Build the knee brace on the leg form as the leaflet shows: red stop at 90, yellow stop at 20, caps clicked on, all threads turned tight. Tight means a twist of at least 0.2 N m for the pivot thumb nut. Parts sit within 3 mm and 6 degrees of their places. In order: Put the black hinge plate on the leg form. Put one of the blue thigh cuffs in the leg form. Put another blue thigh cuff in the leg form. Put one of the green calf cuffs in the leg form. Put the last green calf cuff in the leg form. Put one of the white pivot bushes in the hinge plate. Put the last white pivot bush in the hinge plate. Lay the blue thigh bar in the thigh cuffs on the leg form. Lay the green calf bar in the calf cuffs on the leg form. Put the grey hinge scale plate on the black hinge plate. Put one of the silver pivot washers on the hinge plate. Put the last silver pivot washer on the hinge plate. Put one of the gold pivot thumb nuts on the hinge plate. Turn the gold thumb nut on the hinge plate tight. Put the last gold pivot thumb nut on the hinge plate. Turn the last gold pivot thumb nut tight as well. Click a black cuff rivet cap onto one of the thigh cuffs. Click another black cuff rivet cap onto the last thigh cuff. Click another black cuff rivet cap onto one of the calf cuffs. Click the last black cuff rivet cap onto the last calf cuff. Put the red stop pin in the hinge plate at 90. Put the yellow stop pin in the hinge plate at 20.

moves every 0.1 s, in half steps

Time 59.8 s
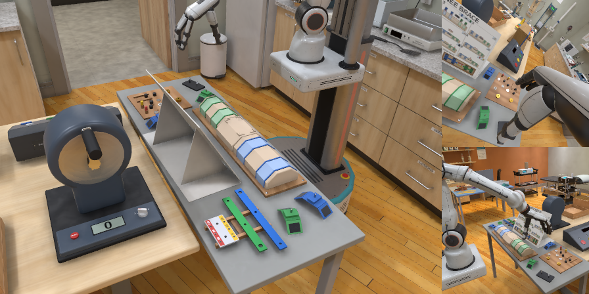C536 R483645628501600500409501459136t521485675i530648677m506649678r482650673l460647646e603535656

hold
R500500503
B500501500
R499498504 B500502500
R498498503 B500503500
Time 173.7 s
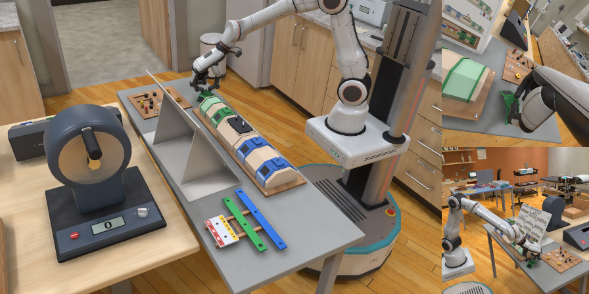C536 R489699625501600499403501477004t524548655i525585656m509562605r486557594l469555585e605590602

hold
R503498500
Rt500504500i500495500
hold
Rt500504500i500495500
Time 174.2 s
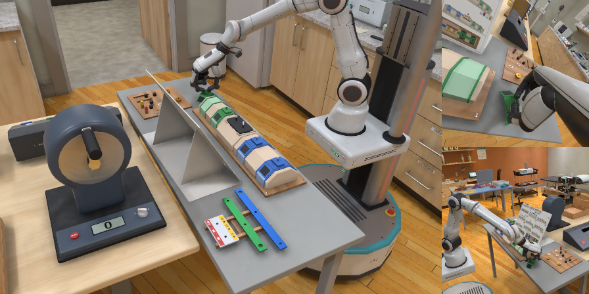C536 R489700625501600499403501477000t524551655i526582657m509562605r486557594l469555585e605590602

Rt500499500i500495500
Ri500495500
Ri500495500
Rt500502499i500499499
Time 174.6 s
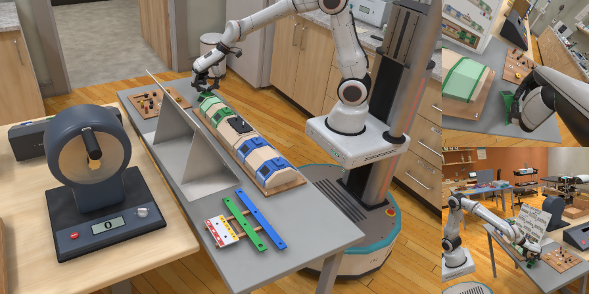C536 R489700625501600499403501477000t524550655i526577657m509562605r486557594l469555585e605590602

Rt501506498i501497498m500500497r500500497l501501498
Rt501509497i501494497m500499495r500500496l501501496
Ri501494497m500500495r500500496
R501494498i501494497m500500495r500500496l501501496
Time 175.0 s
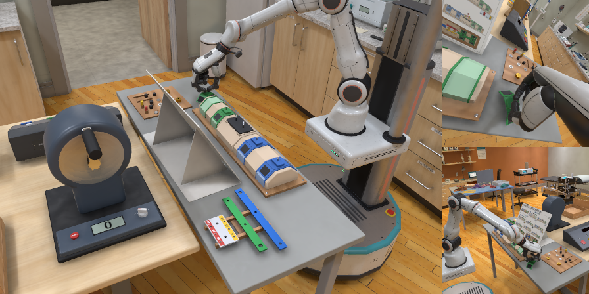C536 R489700625501600499403501477000t524553654i526576656m509562601r486557590l470556581e605590602

R501488498m500500496r500500496l501501496
R500482500i501493497m500500496r500500496
R502478501t501507498m500500496r499501496l500501497
R502482501m500500496r499501496l500501497
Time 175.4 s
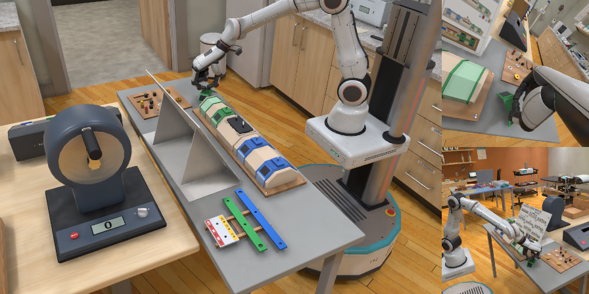C536 R489697625501600499403501478000t524553654i526575656m509562595r486557585l470557577e606589601

R503490500t501507497m500500496r500501496l500501497
Rm500501496r500501497l500501497
R501498498
Rm500502498r499502498
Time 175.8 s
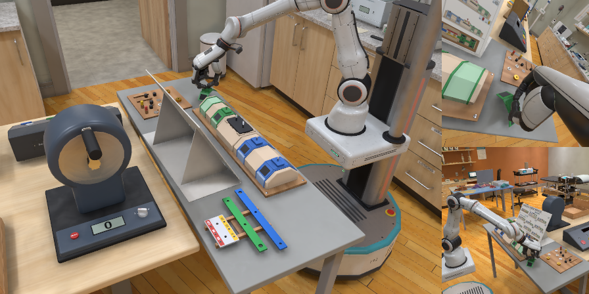C536 R489696625501600499403501477000t524554654i526575657m510563590r486559581l469559573e606589601

hold
hold
R501478498
R502458497
R508442486500512503500
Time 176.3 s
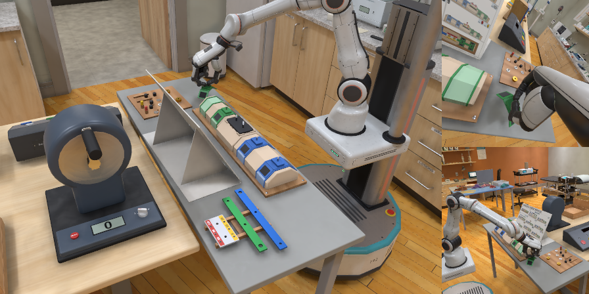C536 R489691624501600499403501478000t524554654i526575657m510564589r486560580l469559573e608588600

R511442471499524504500
R514444456498530506500
R517456448499532504500
R520468445499530504500
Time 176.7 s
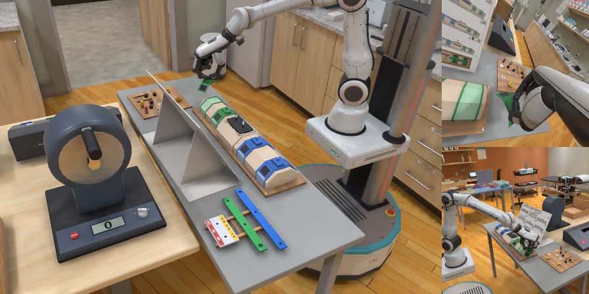C536 R491680616497600498400497499000t524554654i526575657m510564589r486560580l469559573e620584593

R519476442499530504500
R518488444498528503500
R517500446498524503500
R516508450498524503500
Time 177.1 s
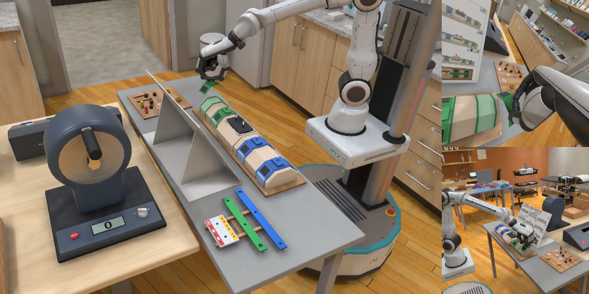C536 R495677606494600498402494518000t524554654i526575657m510564589r486560580l469559573e630583589

R517514453500524503500
R515518454500522503500
R512520462499518502500
R511520468499512502500
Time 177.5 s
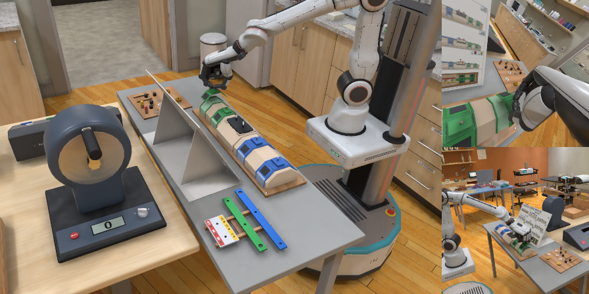C536 R498681596491600500407491534000t524554654i526575657m510564589r486560580l469559573e633583588

R506520477
R506520485
R502514494
R501510498
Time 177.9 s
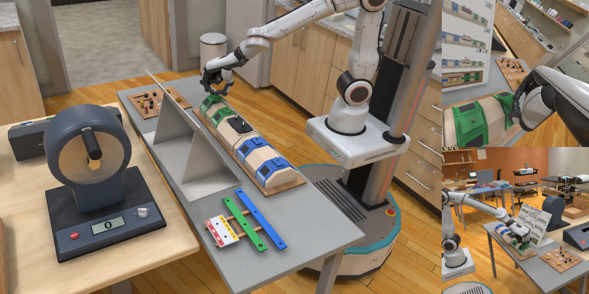C536 R499685591490599500408491538000t524554654i526575657m510564589r486560580l469559573e632583588

R502506501
hold
hold
hold
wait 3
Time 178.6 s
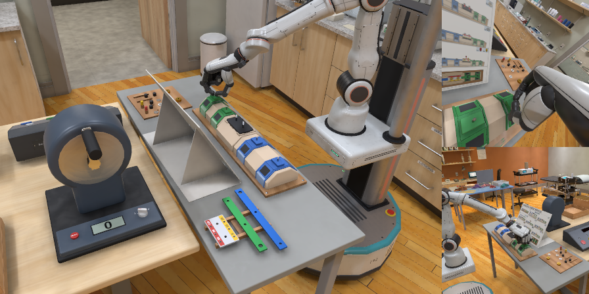C536 R499686592490600500408491538000t524554654i526575657m510564589r486560580l469559573e632583588

R500504500501502498500
R498508499503504500500
R498508499503502500500
R500504500
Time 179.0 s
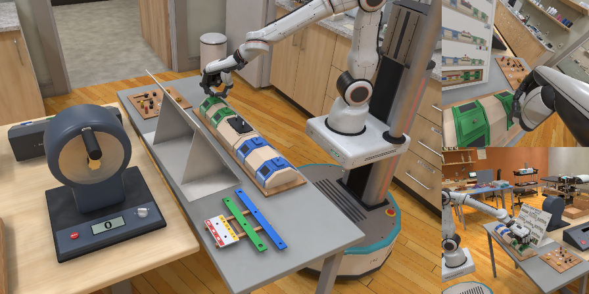C536 R499688592491600501408491539000t524554654i526575657m510564589r486560580l469559573e630583587

R502504501
hold
Rt502506498r500502499
hold
R500500500
hold
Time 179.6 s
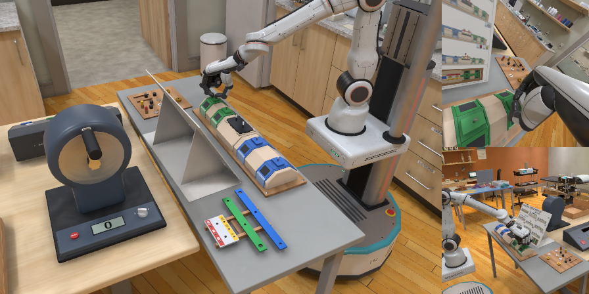C536 R499688592491600501408491539000t524554654i526575657m510564589r486561579l469559573e630583587

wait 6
R502502501t501503499i501497498
Rt500499500i500499500
Ri500501500
Rt500498500i500502500
Rt500498500i500502500
Rt500497501i499503500
R500500500t500491502i498510500m500498506r500498505l501498503
Rt500490502i498511500m500497510l501496505
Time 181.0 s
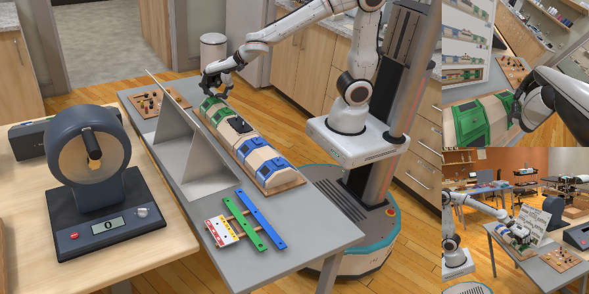C536 R499689592491600501408491539000t524551654i526579657m510564589r486561580l469559573e630583587

Rt501490502i499506500m499498511r500497509l501498507
Rt501493501i500501500m499500508r500499506l500499504
R500492500t501494501i500499500m500500503r500500505l500500502
R498474503m500500503r500500503l500500502
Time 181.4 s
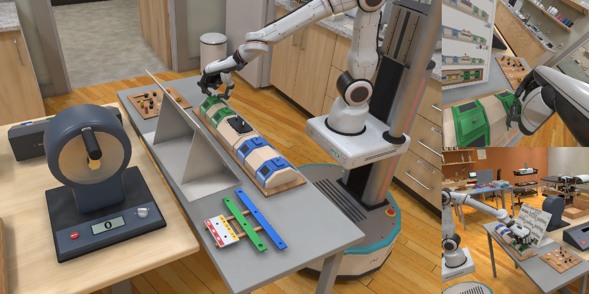C536 R498688592491600501408491539013t525541655i525588657m509561602r486558589l469556580e630583587

R480462508500496500500t500501500m500500503r500500503l501500502
R452468515501488498500t499505500r500500503l501500502
R429490523501482496500t499506500r500499502l501500503
R417508527499476494500
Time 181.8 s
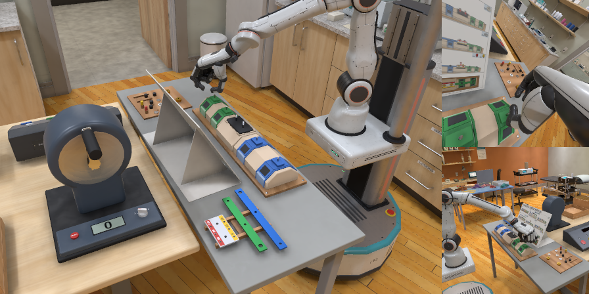C536 R489683594493600501405493532009t524544655i525588657m509561605r486558593l470556583e623584588

R414516527501472496500
R419520528500472497500
R425522525498474499500
R430522521498476499500t500501500
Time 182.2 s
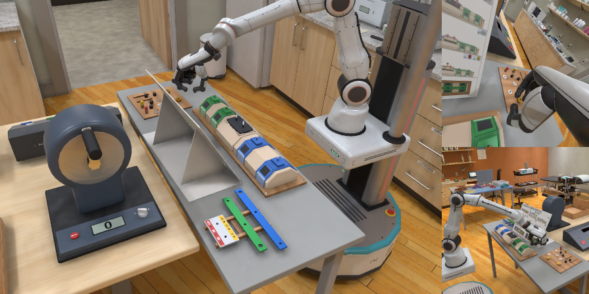C536 R472687600499600500401499511008t524546655i525588657m509561605r486557594l470556584e604589591

R439520520500480500500
R446522518500482500500
R456522513500484500500
R465522512500486500500
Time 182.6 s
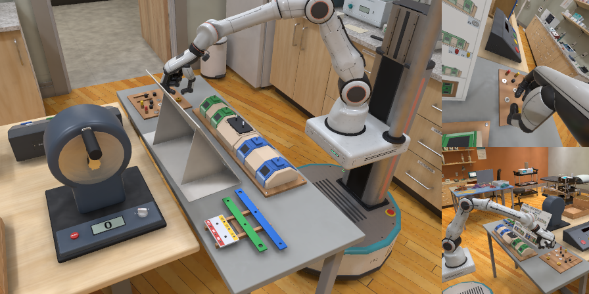C536 R460692603501600500400501496007t524547655i525588657m509561605r486557594l470556584e590597595

R474520509499492502500
R487520505
R493518503499500502500
R499514502
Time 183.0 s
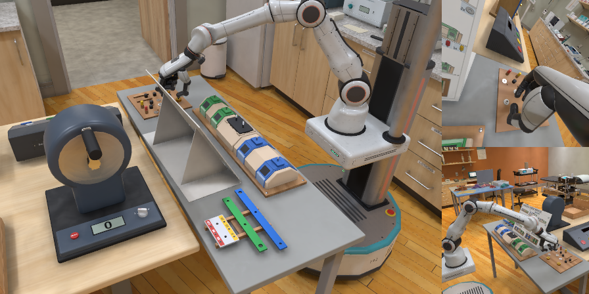C536 R456697604502600499400502492007t524547655i525588657m509561605r486557594l470556584e584601597

R503506500
R503502500
R501498498
hold
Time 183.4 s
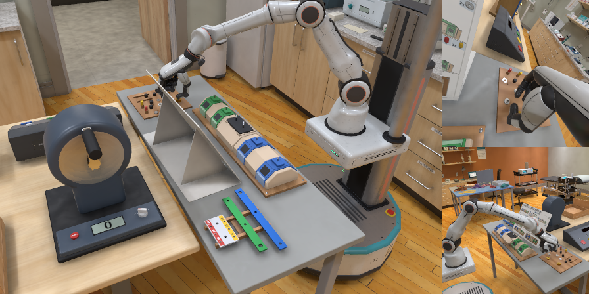C536 R456698604501600499400501492007t524547655i525588657m509561605r486557594l470556584e584601597

hold
hold
hold
hold
R503496500
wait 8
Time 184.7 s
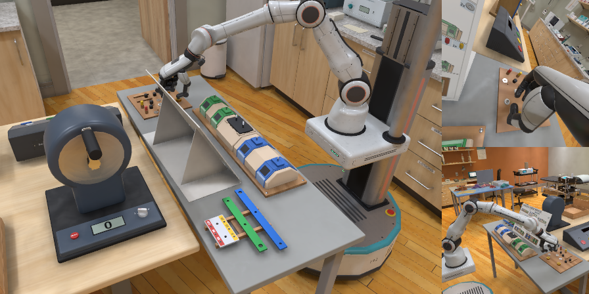C536 R456698604501600499400501492007t524547655i525588657m509561605r486557594l470556584e584601597

R499510492
R496522485
R497530483
R498526489502500501500
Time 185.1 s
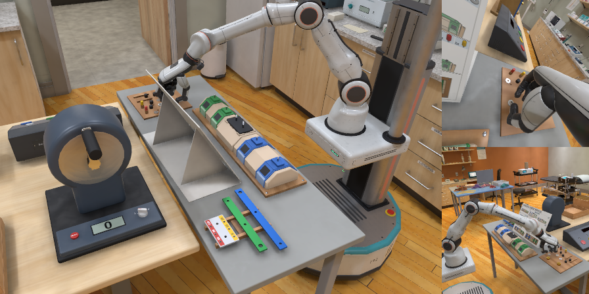C536 R455702602502600499400502492007t524547655i525588657m509561605r486557594l470556584e583602596

R499522494
R501518498
R501514498
R501508498
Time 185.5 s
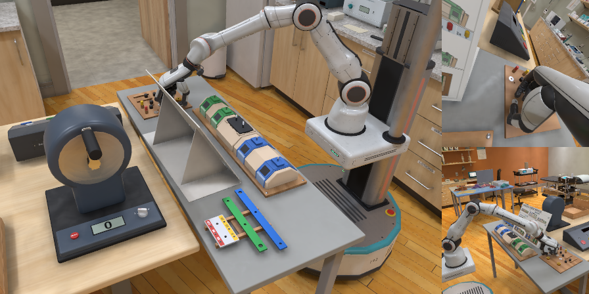C536 R454707601501600500400501492006t524547655i525588657m509561605r486557594l470556584e581603596

hold
R503502500
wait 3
Rt500504500i500496501
hold
